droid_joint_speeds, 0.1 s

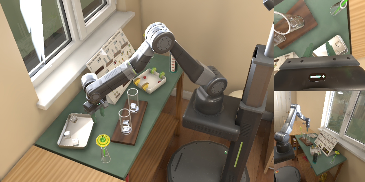R joints -44 47 67 0 66 61, 533 362 162, 0 0 -100, 30 95 -1, 43. Torso joints 469. Base. Camera -104 1158 1220, 34 -66 -67, -91 -41 -6

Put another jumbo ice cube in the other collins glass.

[0.01, 0.49, -0.67, -0.04, 0.19, 0.74, 0.61, 0.000, 0.000, 0.000, 0.00]
